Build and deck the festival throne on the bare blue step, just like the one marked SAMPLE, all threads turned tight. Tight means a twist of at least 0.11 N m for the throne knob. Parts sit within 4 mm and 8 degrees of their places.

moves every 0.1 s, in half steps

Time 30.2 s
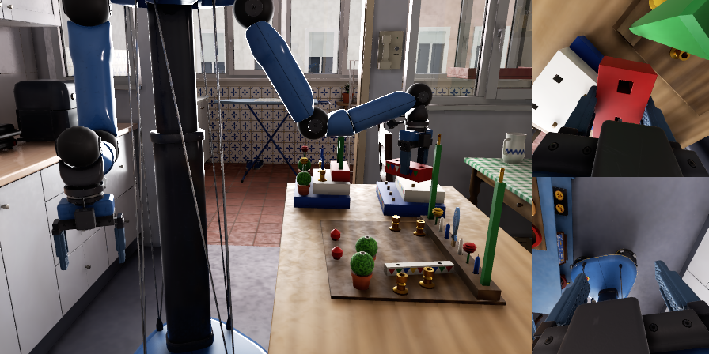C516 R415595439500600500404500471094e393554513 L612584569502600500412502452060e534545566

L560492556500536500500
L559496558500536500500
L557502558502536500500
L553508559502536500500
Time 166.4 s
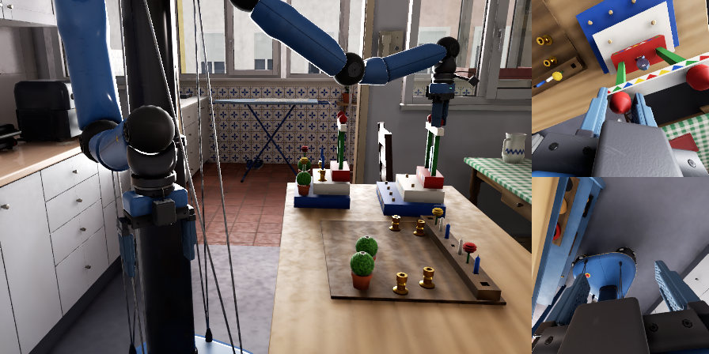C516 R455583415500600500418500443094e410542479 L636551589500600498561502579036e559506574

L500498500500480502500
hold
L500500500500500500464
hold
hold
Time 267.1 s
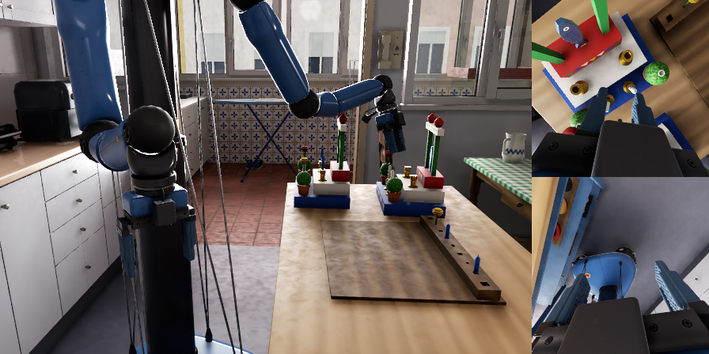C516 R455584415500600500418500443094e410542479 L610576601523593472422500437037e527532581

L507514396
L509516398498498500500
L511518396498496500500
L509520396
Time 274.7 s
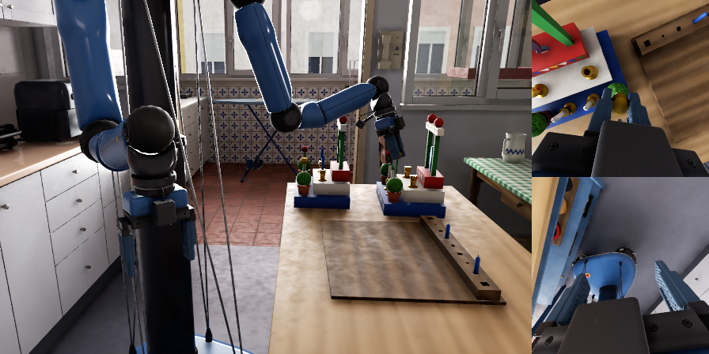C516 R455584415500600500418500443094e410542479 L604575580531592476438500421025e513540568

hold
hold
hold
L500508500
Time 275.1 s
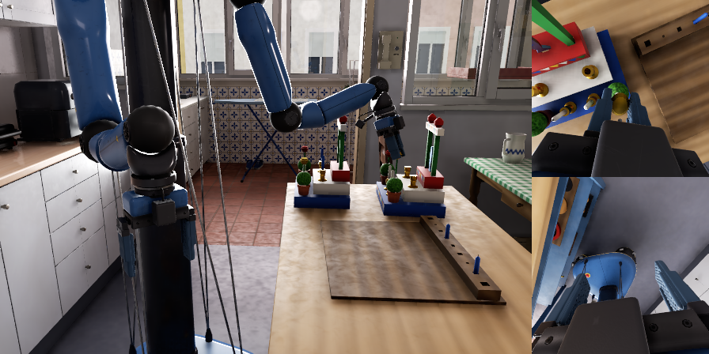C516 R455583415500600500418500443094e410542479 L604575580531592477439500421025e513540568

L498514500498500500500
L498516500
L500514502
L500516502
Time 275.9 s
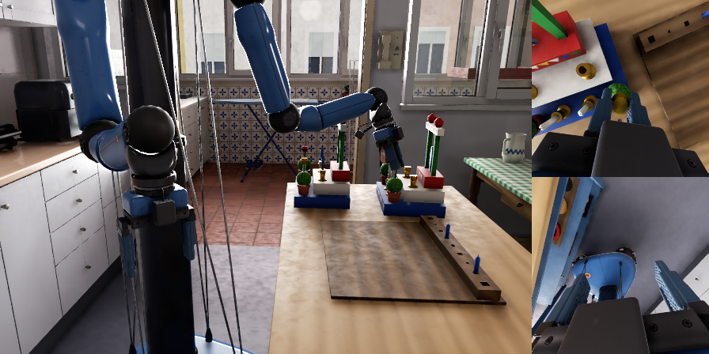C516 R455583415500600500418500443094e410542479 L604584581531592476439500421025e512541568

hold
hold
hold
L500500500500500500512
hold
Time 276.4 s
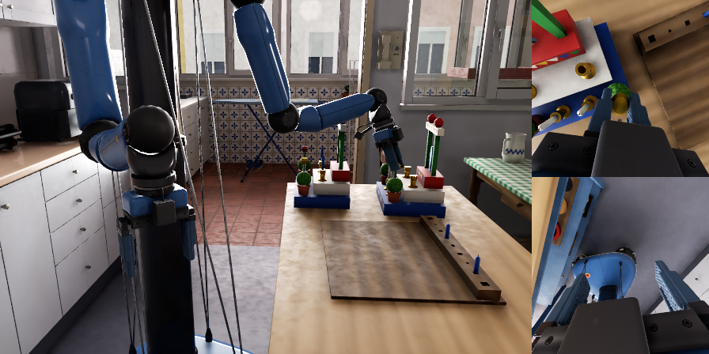C516 R455583415500600500418500443094e410542479 L604585581531592476439500421025e511541568

hold
hold
hold
hold
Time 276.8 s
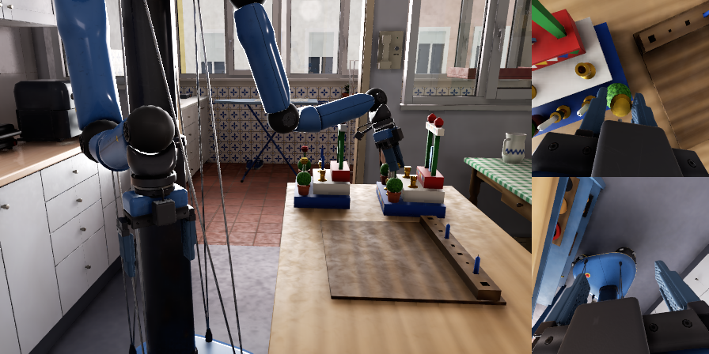C516 R455583415500600500418500443094e410542479 L604585581531592476439500421037e511541568

hold
hold
L493478505
L486456510500500500497
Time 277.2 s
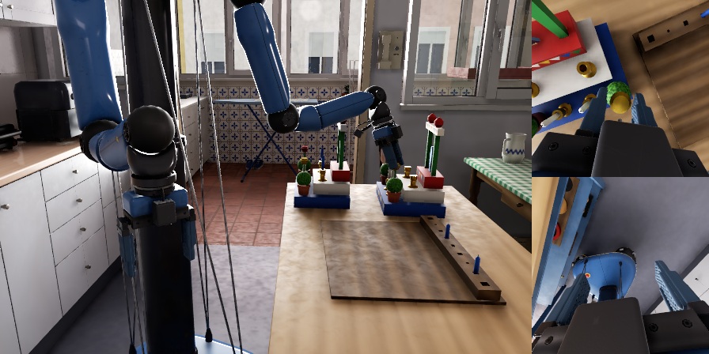C516 R455583415500600500418500443094e410542479 L603581581531592476439500421037e511541568

L485454508
L488464496500500502500
L499480467502498502497
L510494437502498502500
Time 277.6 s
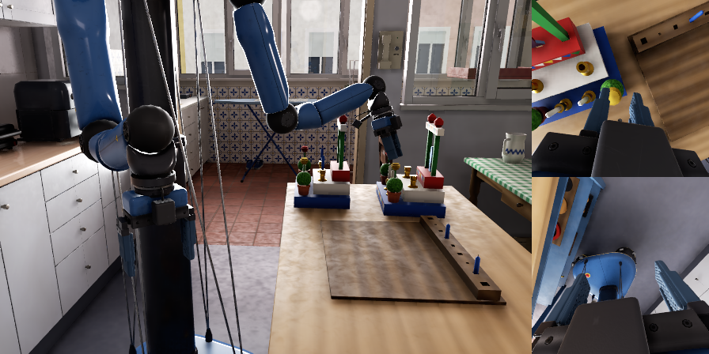C516 R455583415500600500418500443094e410542479 L602575577531592477440500420031e510541567

L514506417503498505497
L517512408503498505500
L520516404501496504500
L520518406502496502500
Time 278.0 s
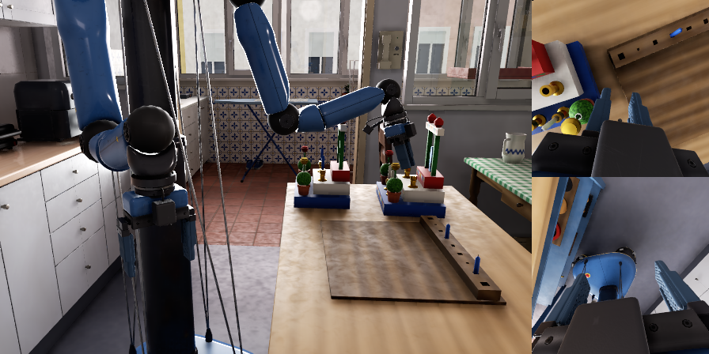C516 R455584415500600500418500443094e410542479 L606578556528594480442500419028e512541562

L521522408504496503500
L521524408503496505500
L521526408501496504500
L521530408501496504500
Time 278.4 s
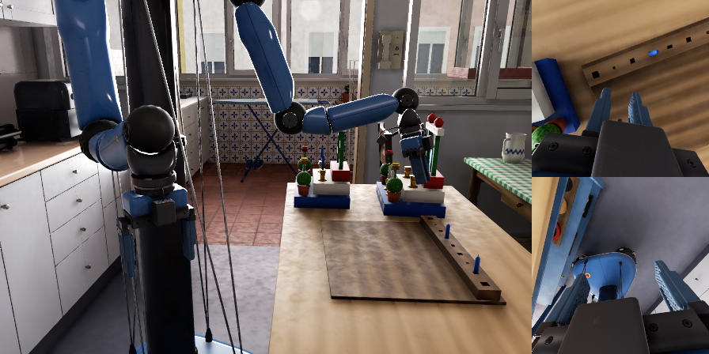C516 R455583415500600500418500443094e410542479 L611584536525595483444500417028e516540556

L521536410501498504500
L522538414502498502500
L523546423504496503500
L523554433504496503500
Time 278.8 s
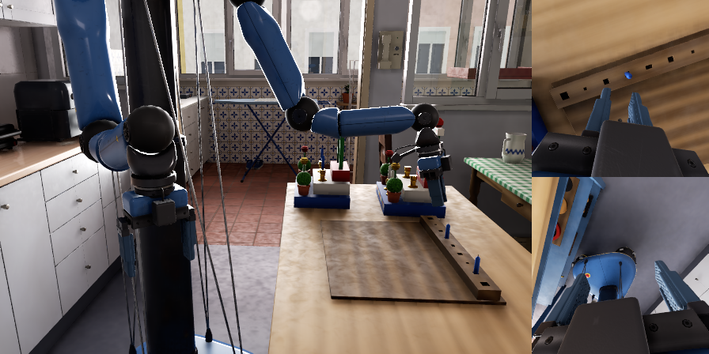C516 R455583415500600500418500443094e410542479 L616594517523596486447500415028e524536548

L517552456502498502500
L511544480
L507526495
hold
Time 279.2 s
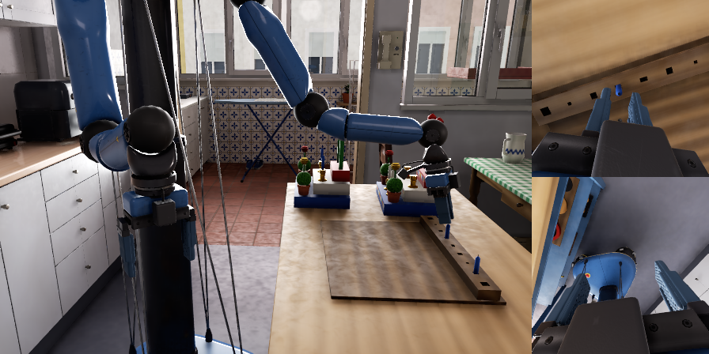C516 R455584415500600500418500443094e410542479 L618602512522597487447500415028e530532544

hold
hold
hold
hold
L502514498
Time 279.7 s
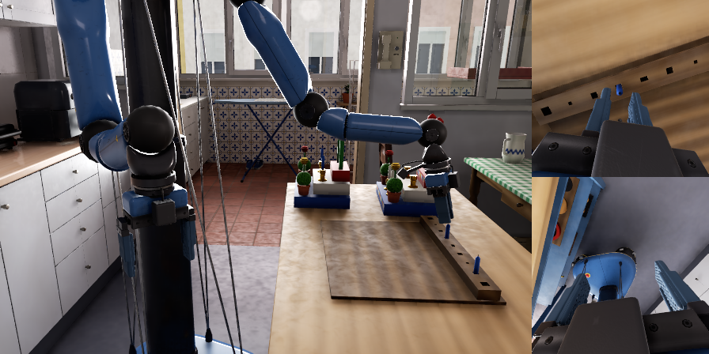C516 R455584415500600500418500443094e410542479 L618602513522597486447500415028e530533545

L506528499
L507530497
L507528497
L505524497
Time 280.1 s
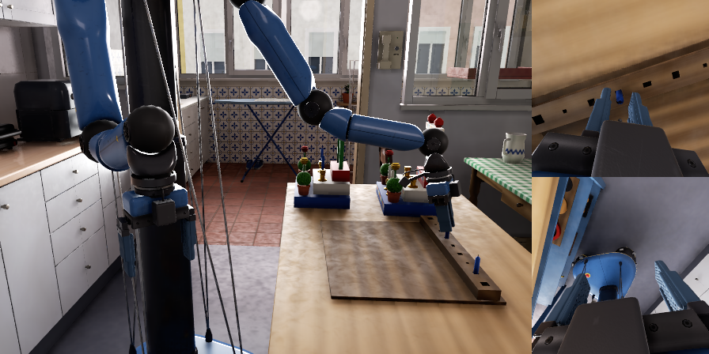C516 R455583415500600500418500443094e410542479 L619608512522597486447500415028e533530544

L502516498
L500508500
hold
hold
L500498500500500500472
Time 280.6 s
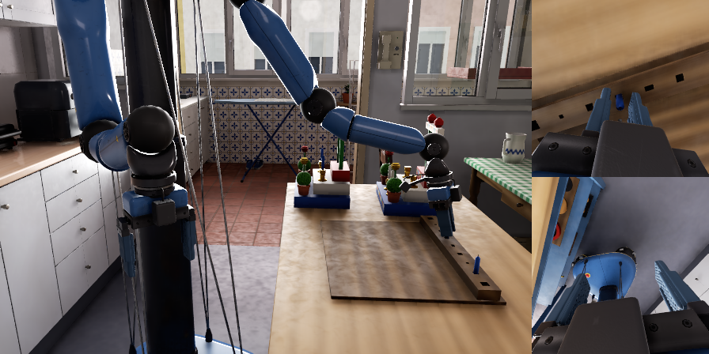C516 R455583415500600500418500443094e410542479 L620611512522597486447500415028e534530543

hold
hold
hold
hold
hold
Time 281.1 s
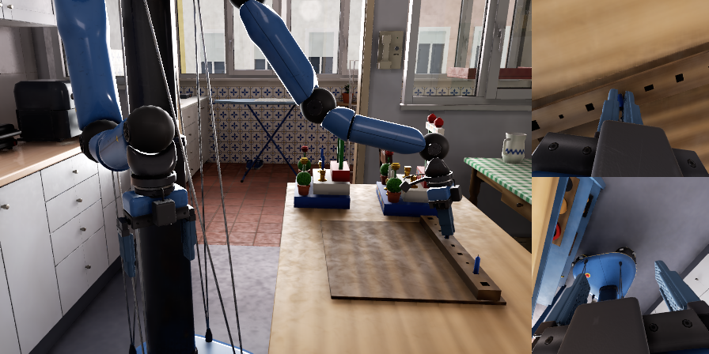C516 R455584415500600500418500443094e410542479 L620611512522597486447500415010e534529543

hold
hold
L500476500
L500452502
L496442510
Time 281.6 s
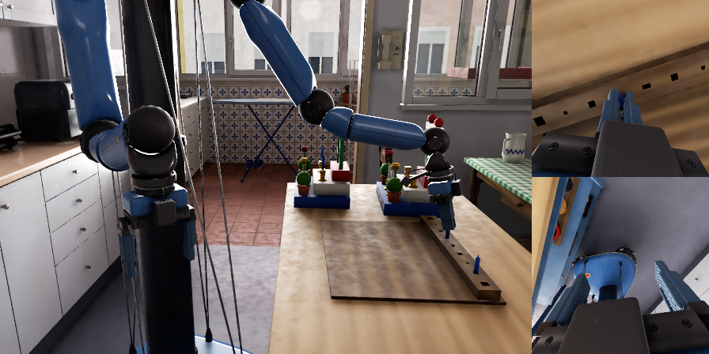C516 R455584415500600500418500443094e410542479 L620605512522597486447500415009e533531544

L494440523500498500500
L490444549500496502500
L487450577500496502500
L487458593500496500500
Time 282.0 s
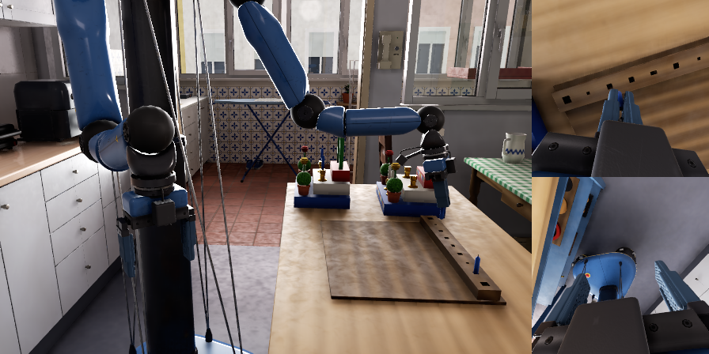C516 R455584415500600500418500443094e410542479 L618593522522597487449500414009e527534549

L488464599500496500500
L491470602500496500500
L495474605500496500500
L497476605502496500500
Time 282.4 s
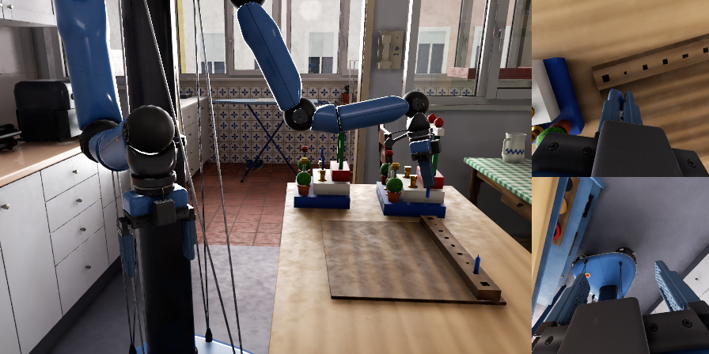C516 R455583415500600500418500443094e410542479 L616586545523596487451499413009e523537557

L499478603502494500500
L503480604
L505482604500496500500
L507482607500496500500
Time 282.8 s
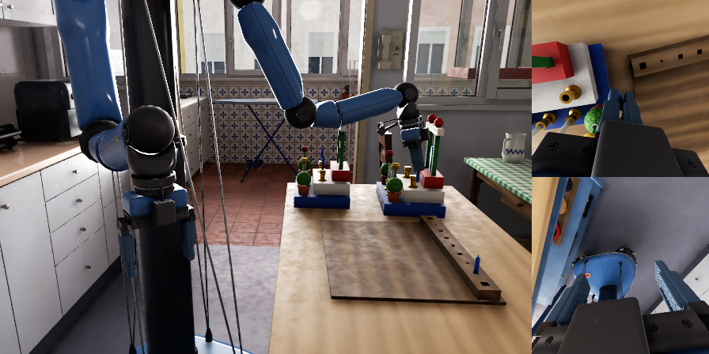C516 R455584415500600500418500443094e410542479 L616581568523596488455500411009e524536564

L509482605502496500500
L513484606502494500500
L515486604
L517490604500496500500
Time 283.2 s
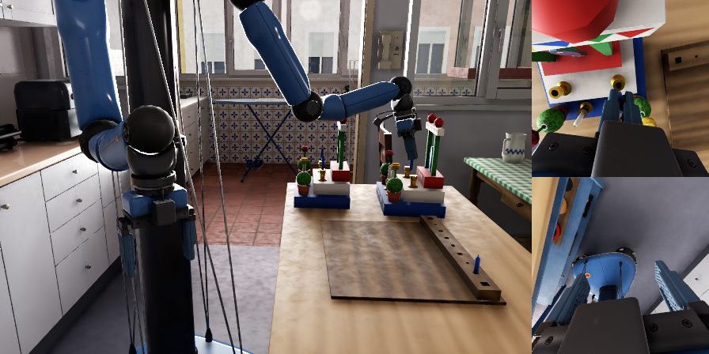C516 R455583415500600500418500443094e410542479 L618578589524597489457500410009e530532573

L522492603500494500500
L524494599
L524500589502496500500
L516512561
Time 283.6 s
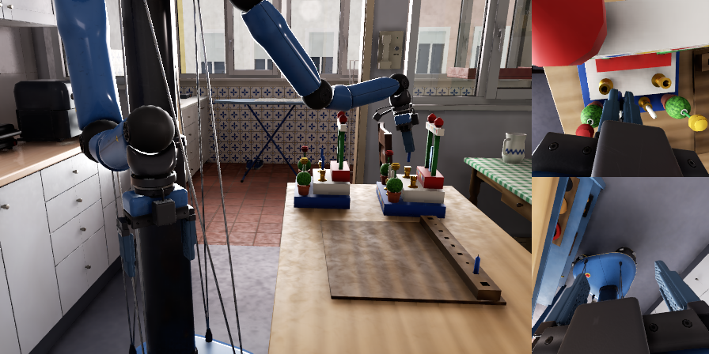C516 R455583415500600500418500443094e410542479 L624577614524597489460499408009e539524585

L509518532
L504512511
hold
hold
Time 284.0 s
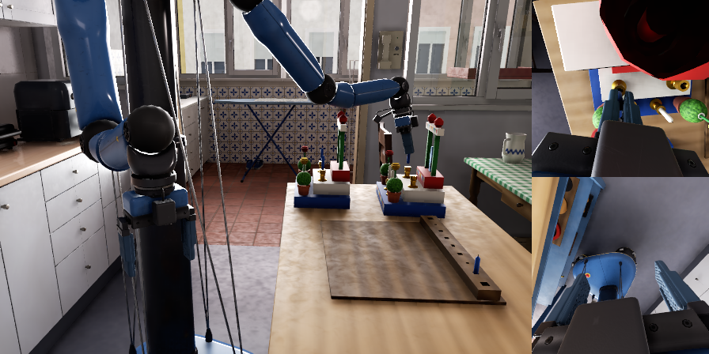C516 R455583415500600500418500443094e410542479 L625580618524597490461500408009e540521587

hold
L500508500
L500516498
L500516498
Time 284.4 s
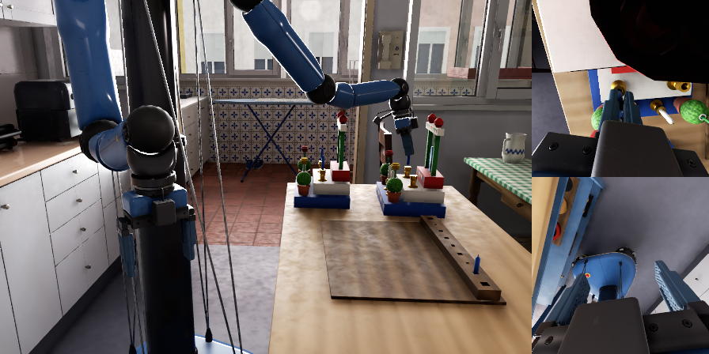C516 R455583415500600500418500443094e410542479 L625581618524597490461500408009e541521587

L500514500
L500516500
L498516500
L500512500500500502500
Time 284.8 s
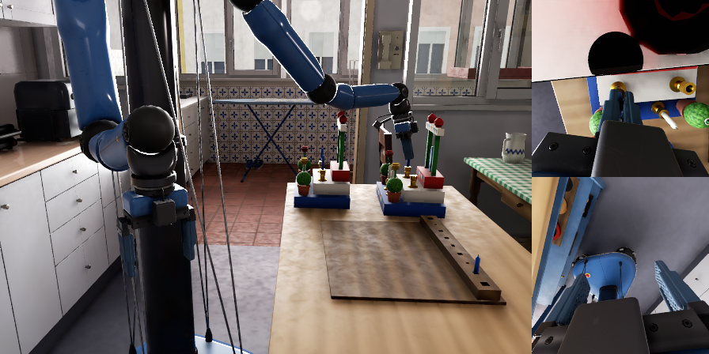C516 R455584415500600500418500443094e410542479 L625585618524597490461500408009e541521587

L500510500
L500506500
hold
hold
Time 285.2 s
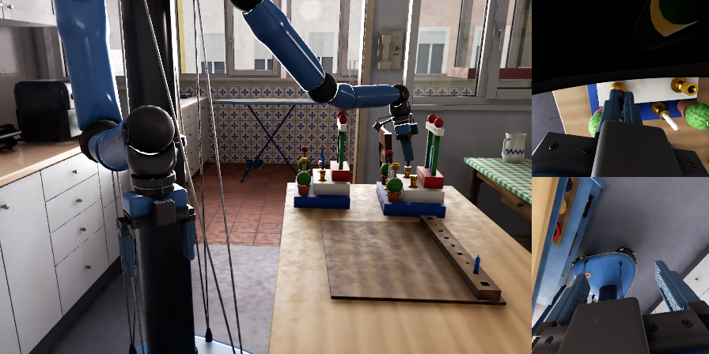C516 R455583415500600500418500443094e410542479 L625586618523597490461500408009e541520587

L500502500500500500514
hold
hold
hold
hold
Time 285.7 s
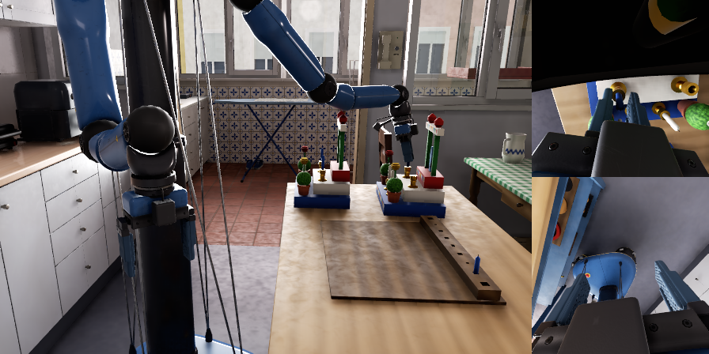C516 R455584415500600500418500443094e410542479 L625587618523597490461500408023e541520587

hold
hold
hold
hold
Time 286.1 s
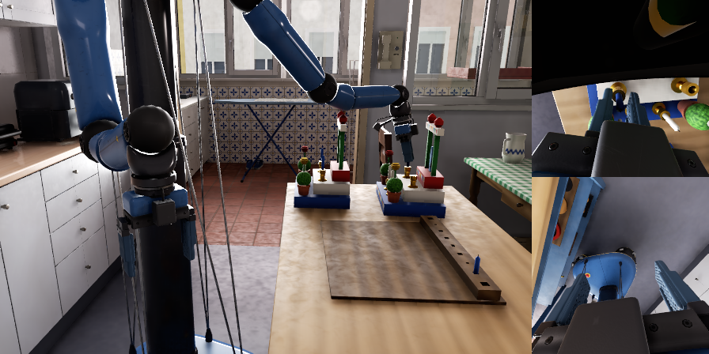C516 R455583415500600500418500443094e410542479 L625586618523597490461500408023e541520587

hold
L498498502
hold
hold
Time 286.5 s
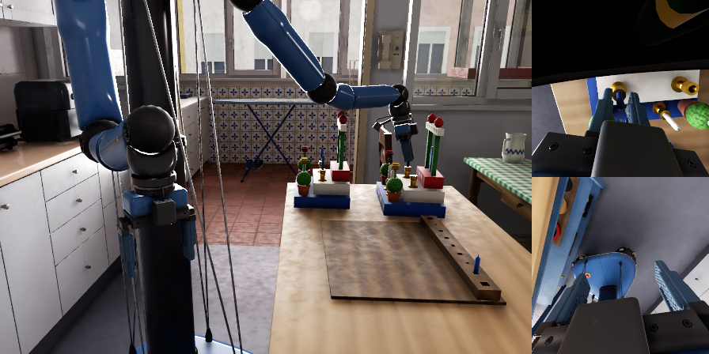C516 R455583415500600500418500443094e410542479 L625586618523597490461500408023e541521587

hold
L500500500
hold
hold
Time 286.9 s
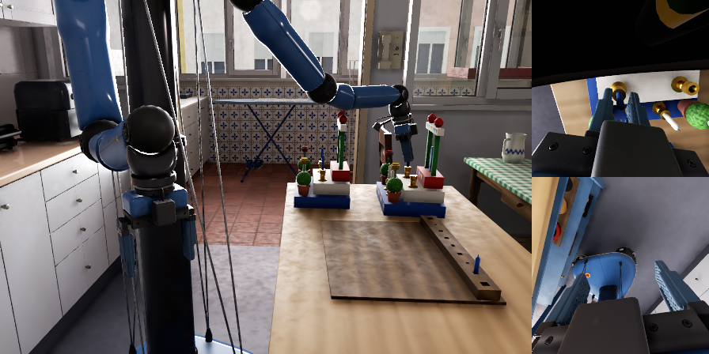C516 R455583415500600500418500443094e410542479 L625586618523597490461500408023e541520587

hold
hold
L493476503
L487452504
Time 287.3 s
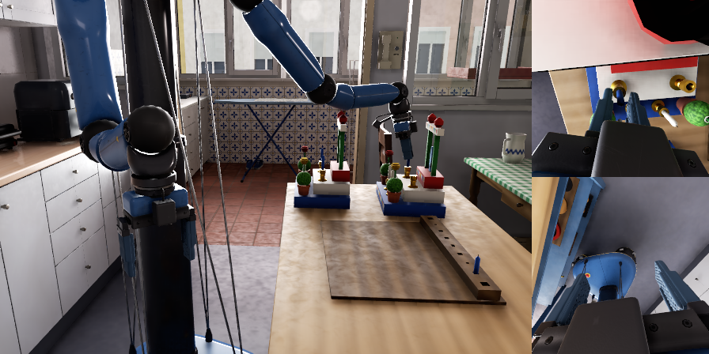C516 R455583415500600500418500443094e410542479 L624583618523597490461500408023e541521587

L487452496
L487466482498500500503
L488480451497502495500
L487492421
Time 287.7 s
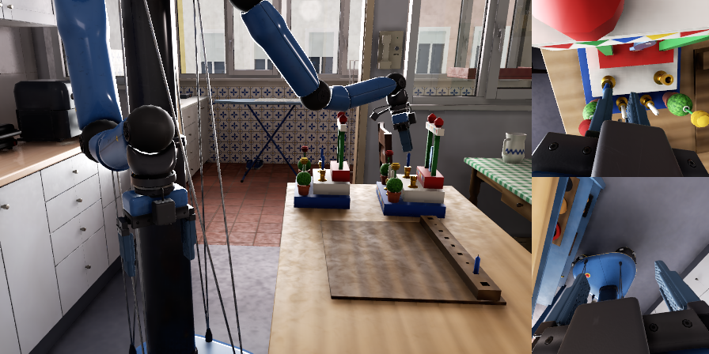C516 R455583415500600500418500443094e410542479 L621576611525596489460499408023e536526584

L487500405497502495500
L487504396497504493500
L487508394497504493500
L487508396497502493500
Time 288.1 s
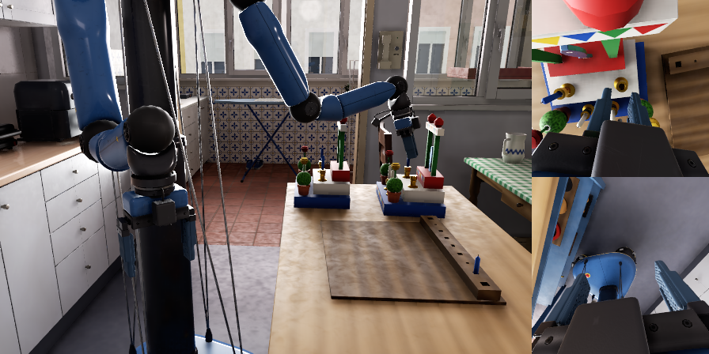C516 R455584415500600500418500443094e410542479 L619577588529595486458500409026e528534573

L486510398495502493500
L488510399495504493500
L489510397497504493500
L489512397497504493500
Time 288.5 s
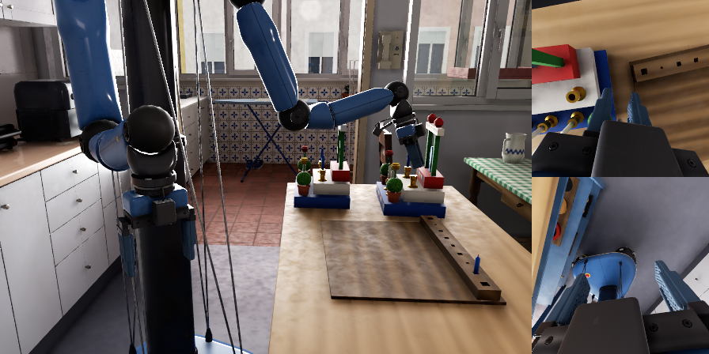C516 R455583415500600500418500443094e410542479 L616579565534593484456500410026e519538564

L489512397495504493500
L491512397495502493500
L491512397497502493500
L489514397497504493500
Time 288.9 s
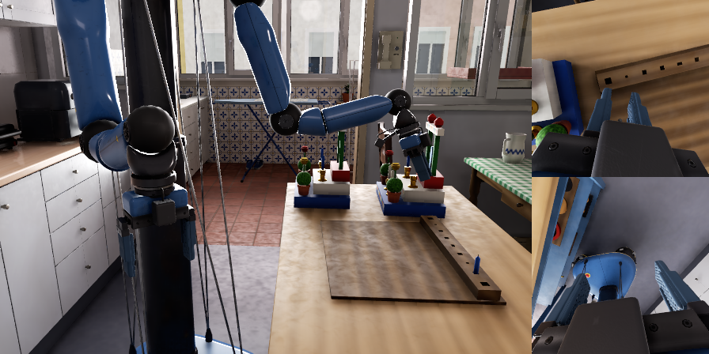C516 R455583415500600500418500443094e410542479 L614582541538591481454500411026e513541558

L489514397495504493500
L490514399495504493500
L492514399495504493500
L491516397495502493500
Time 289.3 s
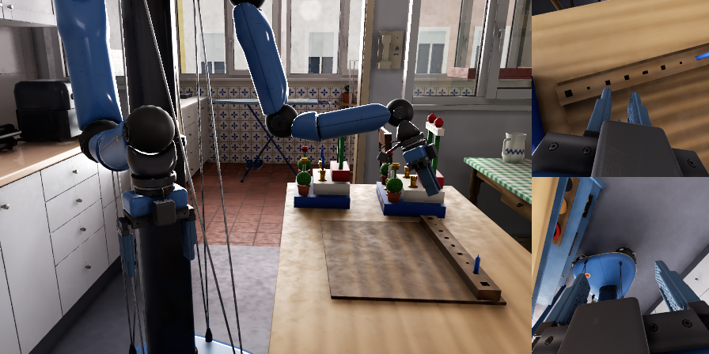C516 R455583415500600500418500443094e410542479 L612586519542588477452500412026e510541553

L491518397495502493500
L493518397497504493500
L495518398497504493500
L495520398495504493500
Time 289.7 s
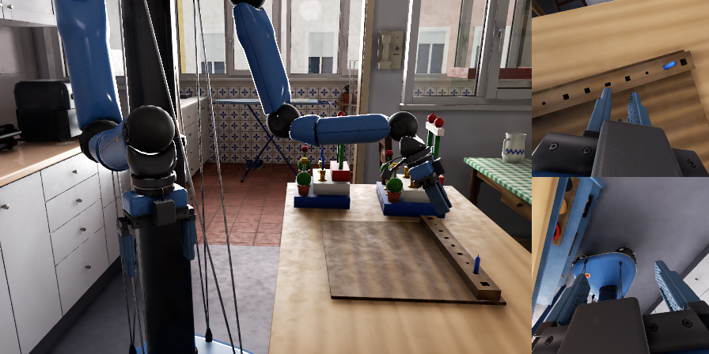C516 R455583415500600500418500443094e410542479 L610590498545585475450500413026e511540547

L496522398495504495500
L500524401495504495500
L503530405495504493500
L508536416497502493500
